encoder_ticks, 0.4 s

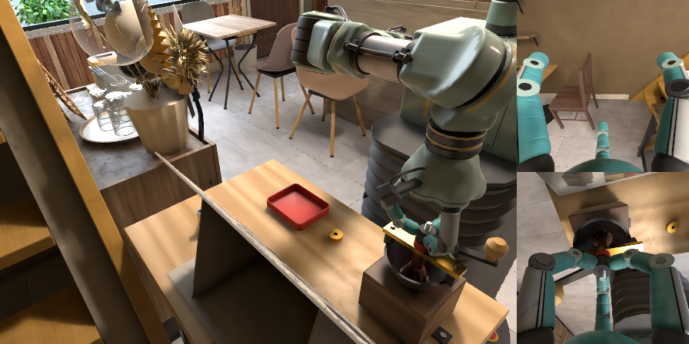R joints 108 -10 -88 75 -110 114 -4, 427 154 168, 0 0 -100, -61 -79 0, 16, tips 0 -17 132, 14 8 132, -13 8 132. L joints -17 71 72 135 -141 83 -55, 399 508 381, 99 14 -7, 15 -89 43, 142, tips 0 82 147, 71 -41 147, -71 -41 147. Torso joints 244. Base. Camera 802 324 540, -43 -70 -57, -82 56 -7
3279,1933,1048,2902,795,3348,2004,16,0,-17,132,14,8,132,-13,8,132,1854,2858,2863,3582,447,2987,1422,142,0,82,147,71,-41,147,-71,-41,147,244,0,0,2048

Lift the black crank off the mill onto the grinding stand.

3342,1934,1057,2857,828,3393,1950,1,0,-4,123,-3,-2,117,5,-3,117,1854,2858,2863,3582,447,2987,1422,142,0,82,147,71,-41,147,-71,-41,147,244,0,0,2048
